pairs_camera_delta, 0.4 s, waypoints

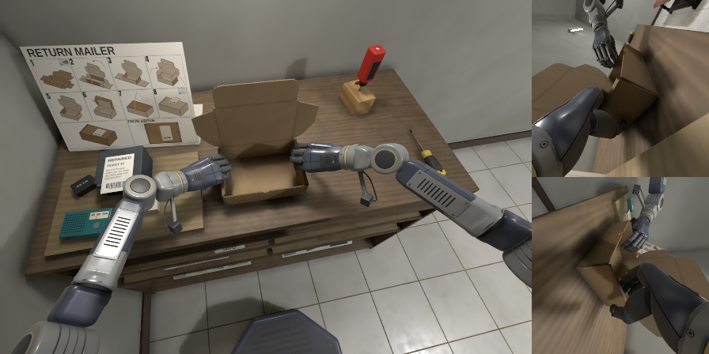R 116 -47 702, -21 -16 96, -98 11 -19, 32, tips 15 23 124, 21 71 125, 4 71 125, -12 71 122, -28 72 109. L -133 -2 716, 20 -8 98, -92 33 22, 5, tips 13 -41 124, 21 -60 123, 4 -63 125, -12 -67 122, -26 -74 109. Base. Camera 1473, 2 -50 -87

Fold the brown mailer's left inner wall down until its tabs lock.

R: position x=+2 y=+0 z=+2 rotation rx=+0.0 ry=+0.3 rz=-0.1 grip=-6 thumb thumb_x=+0 thumb_y=+0 thumb_z=+0 index index_x=+1 index_y=-7 index_z=-1 middle middle_x=+1 middle_y=-4 middle_z=+0 ring ring_x=+0 ring_y=-1 ring_z=+0 little little_x=+0 little_y=+0 little_z=+0 | L: position x=-1 y=+1 z=+2 rotation rx=+4.1 ry=-8.0 rz=+4.8 grip=-5 thumb thumb_x=+7 thumb_y=-31 thumb_z=-17 index index_x=+0 index_y=+8 index_z=-3 middle middle_x=+0 middle_y=+8 middle_z=-4 ring ring_x=+0 ring_y=+7 ring_z=-2 little little_x=-3 little_y=+6 little_z=+0 | base forward=+0 left=+0 turn_left=+0.0
